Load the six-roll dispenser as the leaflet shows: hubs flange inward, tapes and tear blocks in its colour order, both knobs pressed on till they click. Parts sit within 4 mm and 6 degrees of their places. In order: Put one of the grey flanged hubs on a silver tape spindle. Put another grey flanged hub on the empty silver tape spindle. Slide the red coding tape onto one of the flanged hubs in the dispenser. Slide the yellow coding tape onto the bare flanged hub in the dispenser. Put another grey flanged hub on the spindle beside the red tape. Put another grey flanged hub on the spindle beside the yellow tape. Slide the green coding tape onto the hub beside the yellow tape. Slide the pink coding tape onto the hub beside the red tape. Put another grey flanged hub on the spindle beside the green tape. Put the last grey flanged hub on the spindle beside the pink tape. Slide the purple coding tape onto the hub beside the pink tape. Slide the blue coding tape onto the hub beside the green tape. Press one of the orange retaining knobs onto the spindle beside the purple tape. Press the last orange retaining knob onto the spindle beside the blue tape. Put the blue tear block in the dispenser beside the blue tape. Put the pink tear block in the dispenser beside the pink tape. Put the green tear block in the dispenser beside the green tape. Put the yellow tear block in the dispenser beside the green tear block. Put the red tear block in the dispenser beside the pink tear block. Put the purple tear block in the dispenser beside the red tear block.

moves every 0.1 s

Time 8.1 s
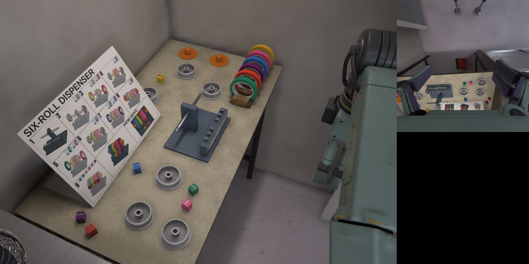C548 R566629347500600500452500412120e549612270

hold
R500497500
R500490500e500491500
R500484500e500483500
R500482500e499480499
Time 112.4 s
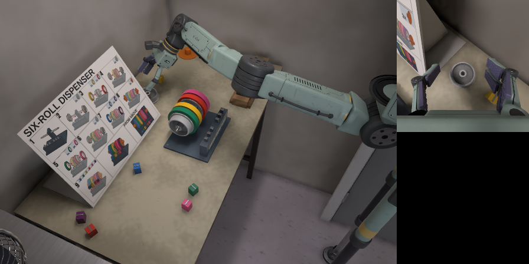C548 R450692489438576482472499596095e536636422

R499521500
hold
hold
hold
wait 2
R500501500
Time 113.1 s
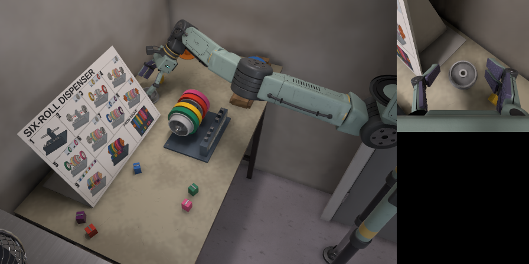C548 R450696489437575482472499596095e535639423

R500502500
hold
hold
hold
R500512500499500500500
R500523501
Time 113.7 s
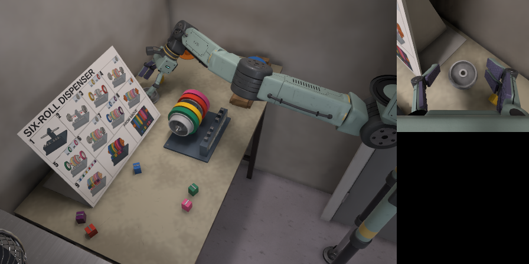C548 R450697489437575482472499596095e535640423

R500527501
R499521501
R500512500
hold
hold
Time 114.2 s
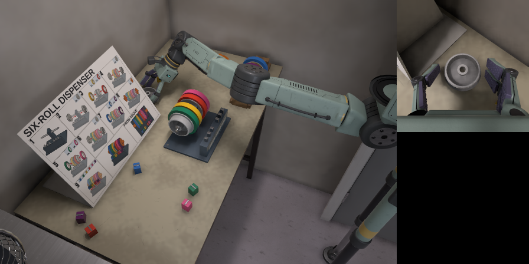C548 R450707489437575481472500596095e535644425

R500499499500500500460
R500500500500500500460
R500500500500500500460
R500500500500500500460
R500500500500500500460
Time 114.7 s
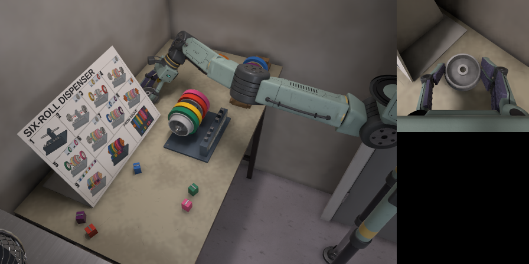C548 R450707489437575481472500596074e535644424

R500500500500500500460
R500500500500500500490
R500500500500500500490
R500498500500500500490
R500488500
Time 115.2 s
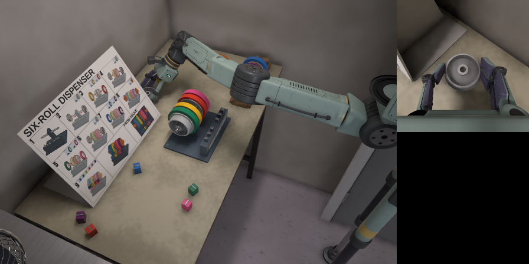C548 R450707489437575481472500596074e535644424

R502479499499501500500
R507480498496503499500
R512489498492505498500
R517495498487507497500
R520497497484508497500
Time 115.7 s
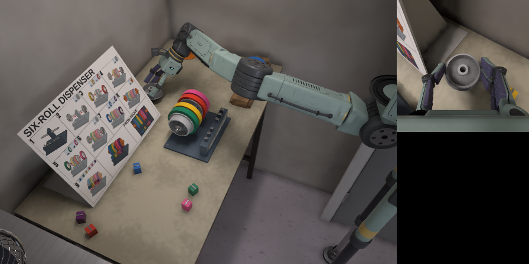C548 R455699488437574477479511597074e535639423

R522496496483509497500
R521496496483509497500
R520497496483510496500
R520497496484509496500
R520497496484509496500
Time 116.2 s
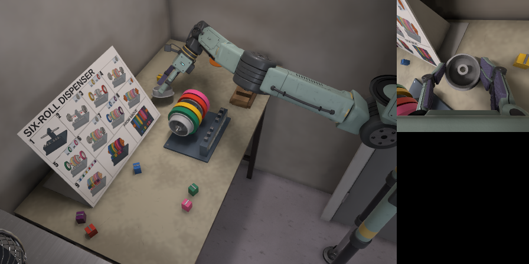C548 R467697486436569466499544590074e537634425

R519496496483509497500
R519496496483509497500
R519497497483510497500
R519496497484510496500
R519496497484509496500
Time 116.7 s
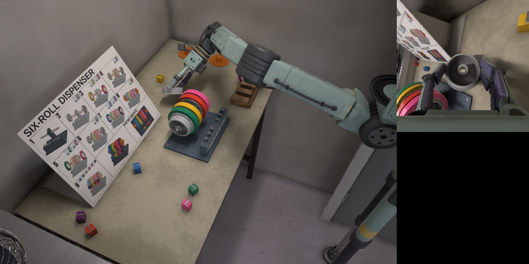C548 R477695484433561458517568572074e539629427

R519496497483509497500
R518497497483509497500
R518497497483509497500
R519497496483509496500
R519496496483509497500
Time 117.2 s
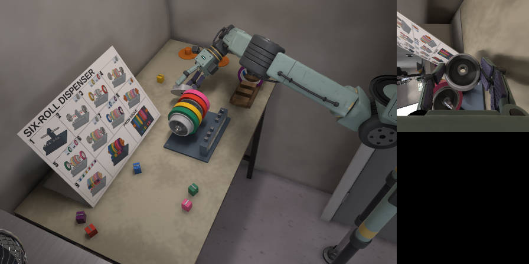C548 R486694482429552453530583546074e541625429

R519496497484509497500
R519496497484509497500
R520496497484509496500
R520496497484509496500
R520496497484509497500
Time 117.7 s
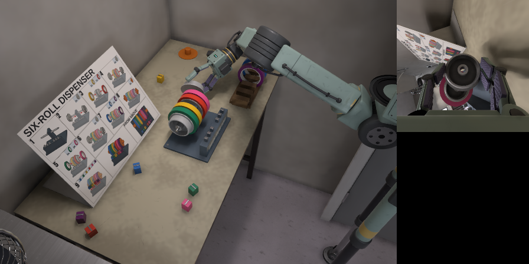C548 R497692481423542452542590511074e544621432

R521496497483510497500
R521496496484509497500
R518497497486508497500e502498502
R514497496488506498500e497504498
R506500491492504499500e495503493
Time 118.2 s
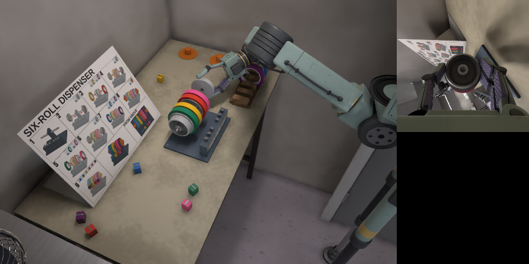C548 R506690479418534455545587483074e546619432

R499501487
R497501489499500500500
hold
hold
hold
R497500496
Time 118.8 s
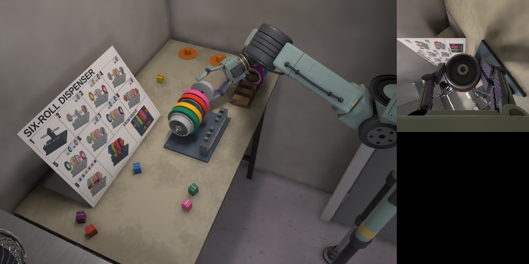C548 R506690475417533455545587479074e545618430

R495500492
R495500489
R496500489
R496500490
R495500490
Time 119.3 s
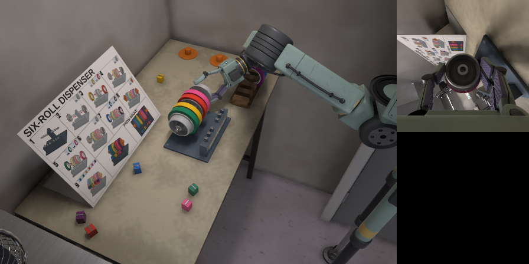C548 R503690470417533455545587479074e544617426

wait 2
R500500500
hold
R499500499
R497500494e495505491
R495500489e491508484
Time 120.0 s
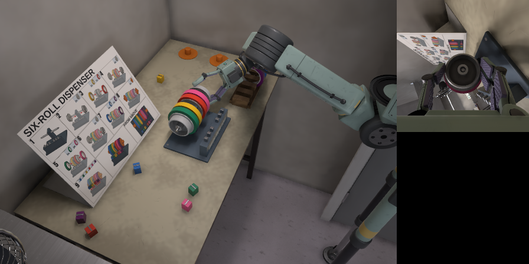C548 R502690468417533455545587479074e543617423

R494500488e493505485
R495500491500500500516e497501491
hold
hold
hold
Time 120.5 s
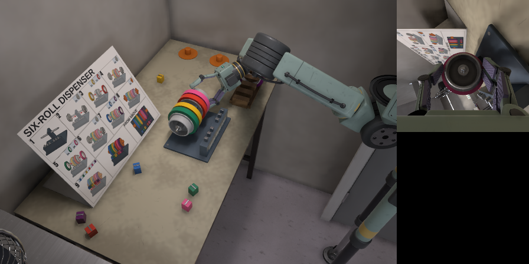C548 R500690464417533455545587480086e541618419

hold
hold
hold
hold
R513496507
R524491514500501498500
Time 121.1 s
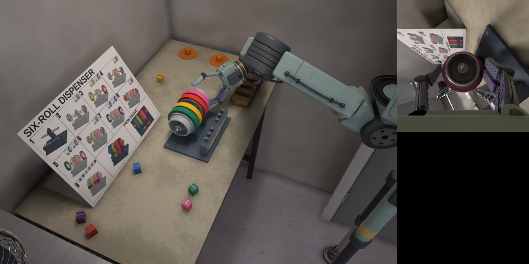C548 R502690465417533455545587480090e542618420

R526491517501502495500
R522493516502503490500
R521496517504505486500
R522495518504506484500
R522495519504506483500
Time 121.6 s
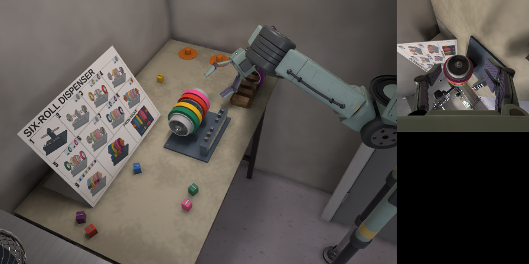C548 R516686475423553464562576479090e544614419

R521496519504506482529e495503488
R521496518505506482500e493507488
R520497517505506483500e494506490
R521496518504506483500
R521496519504507482500
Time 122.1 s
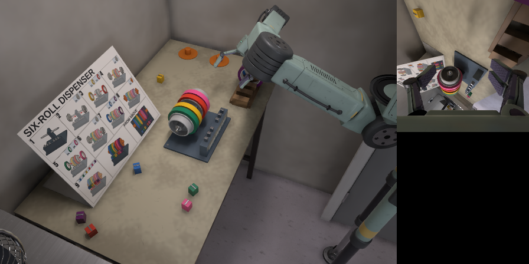C548 R528684485441577477580554476112e541615414

R521496518505507482500
R522496518505506482500
R521495518504506483500
R522495519504507483500
R522496519505507482500
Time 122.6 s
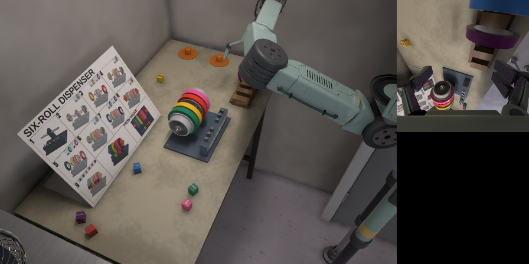C548 R538681494464592488590531470119e539620413

R522495518505506482500
R523495519505506482500
R523495519504506483500
R520497516503506486500
R515499513503505489500
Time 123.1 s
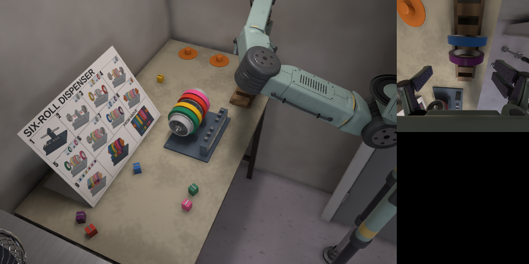C548 R551679504495600498592504460119e537627416

R509508508502503492500
R504515504
R502513501501500499500
hold
hold
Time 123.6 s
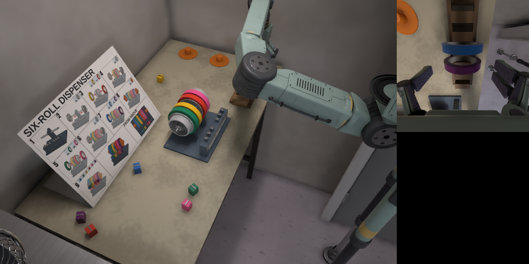C548 R552683506500600500591500459119e536631417

hold
R499511500
R499521500
R499526500
R499525500
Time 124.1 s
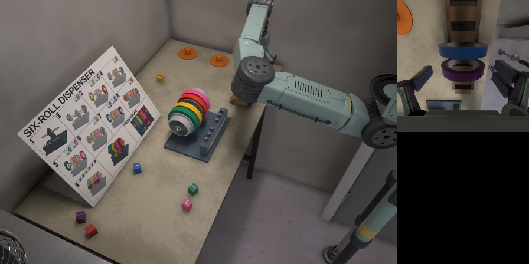C548 R552691506500600500591500459119e535635417

R499523499499500500500
R500519499
R500516500
R500515500
R500509500
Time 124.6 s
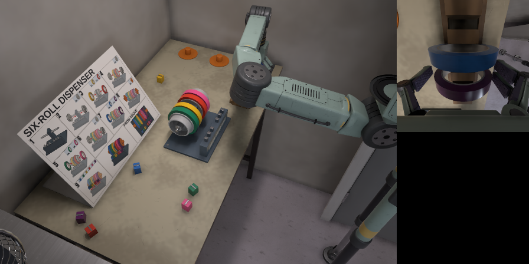C548 R552700505500600499591500459119e534639417

R500503500
hold
R500500500500500500460
R500500500500500500460
R500500500500500500460
R500500500500500500460
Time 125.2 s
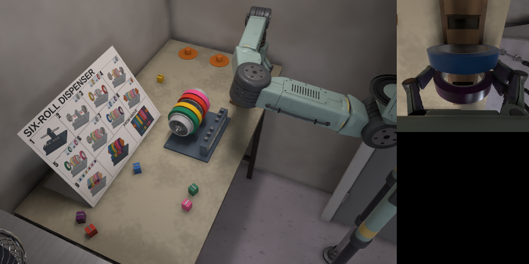C548 R552701505500600499591500459106e534640417

R500500500500500500460
R500500500500500500490
R500500500500500500490
R500500500500500500490
R499498500
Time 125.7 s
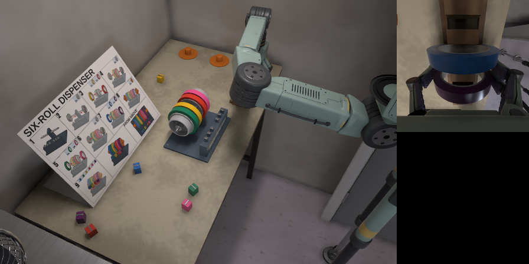C548 R552701505500600499591500459104e534640417

R500486500501500500500
R500473500
R497467498
R492470495
R482481488
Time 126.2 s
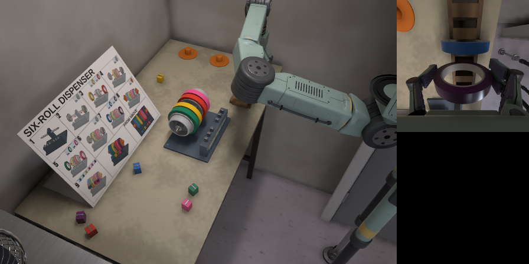C548 R550689504500600500591500459103e534634415

R471492481
R462501474
R456504471
R453505469
R455505470e497510473
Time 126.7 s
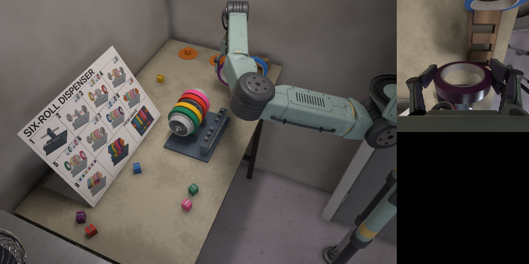C548 R528688489500600500591500459103e532635401

R454506469
R455505471
R455504470
R460505471
R472505474
